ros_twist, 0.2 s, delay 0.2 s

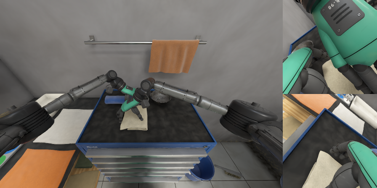R 414 55 165, -8 -9 -99, 0 100 -9, 96, tips 15 -11 124, 21 104 125, 4 104 125, -13 104 122, -28 103 103. L 518 42 167, -8 -9 -99, 1 100 -9, 96, tips 15 11 124, 22 -104 125, 4 -104 126, -13 -105 122, -28 -101 104. Base. Head 0 36. Camera 100 0 580, 79 0 -61, 0 -100 0

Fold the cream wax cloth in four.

right_twist: {linear: {x: 0.000, y: -0.008, z: -0.037}, angular: {x: 0.00, y: 0.00, z: 0.00}}
right_gripper: {position: 0.096}
right_thumb: {thumb_x: 0.000, thumb_y: 0.000, thumb_z: 0.000}
right_index: {index_x: 0.000, index_y: 0.000, index_z: 0.000}
right_middle: {middle_x: 0.000, middle_y: 0.000, middle_z: 0.000}
right_ring: {ring_x: 0.000, ring_y: 0.000, ring_z: 0.000}
right_little: {little_x: 0.000, little_y: 0.000, little_z: 0.000}
left_twist: {linear: {x: 0.001, y: -0.004, z: -0.034}, angular: {x: 0.00, y: 0.00, z: 0.00}}
left_gripper: {position: 0.096}
left_thumb: {thumb_x: 0.000, thumb_y: 0.000, thumb_z: 0.000}
left_index: {index_x: 0.000, index_y: 0.000, index_z: 0.000}
left_middle: {middle_x: 0.000, middle_y: 0.000, middle_z: 0.000}
left_ring: {ring_x: 0.000, ring_y: 0.000, ring_z: 0.000}
left_little: {little_x: 0.000, little_y: 0.000, little_z: 0.000}
cmd_vel: {linear: {x: 0.000, y: 0.000}, angular: {z: 0.00}}
head: {pan: 0.00, tilt: 0.00}
